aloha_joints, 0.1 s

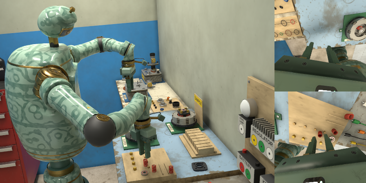R joints 67 60 -78 124 103 -105 66, 377 -256 918, 1 0 -100, 50 -87 1, 27. L joints 102 55 -93 125 129 -109 85, 388 221 1045, 0 0 -100, -34 -94 0, 45. Torso joints 355. Base. Camera 242 -1300 1519, 11 94 -31, 99 -14 -7
[1.782, 0.961, -1.626, 2.178, 2.247, -1.901, 1.476, 0.41, 1.170, 1.049, -1.363, 2.164, 1.796, -1.828, 1.156, 0.25, 0.355, 0.000, 0.000, 0.000]

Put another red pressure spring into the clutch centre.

[1.782, 0.960, -1.626, 2.178, 2.247, -1.901, 1.476, 0.41, 1.140, 1.041, -1.368, 2.148, 1.754, -1.801, 1.140, 0.25, 0.355, 0.000, 0.000, 0.000]
